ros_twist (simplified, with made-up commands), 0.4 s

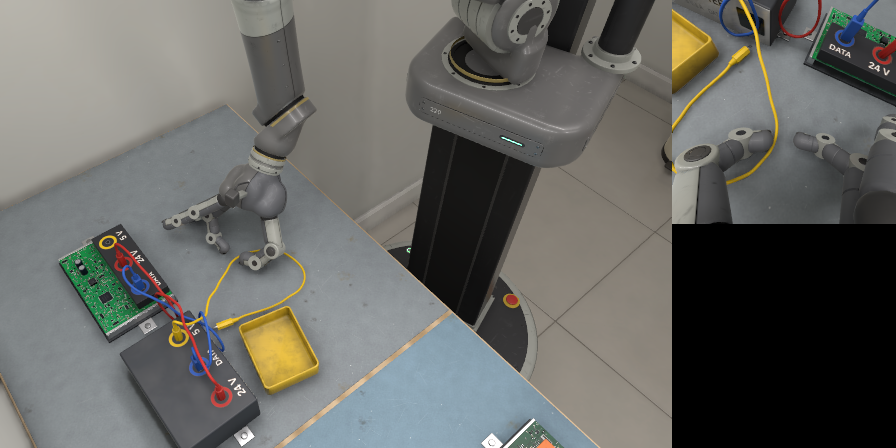R 426 -265 859, 58 -5 -82, 5 -99 10, 24, tips 0 -25 157, 30 123 158, 0 22 160, -30 123 159. Camera 848 218 1701, -54 -34 -77, -54 84 1

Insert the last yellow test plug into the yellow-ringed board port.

twist: {linear: {x: -0.083, y: -0.109, z: 0.001}, angular: {x: 0.01, y: -0.01, z: 0.22}}
gripper: {position: 0.023}
thumb: {thumb_x: 0.000, thumb_y: 0.000, thumb_z: 0.000}
index: {index_x: 0.000, index_y: 0.000, index_z: 0.000}
middle: {middle_x: 0.000, middle_y: 0.000, middle_z: 0.000}
ring: {ring_x: 0.000, ring_y: 0.001, ring_z: -0.003}
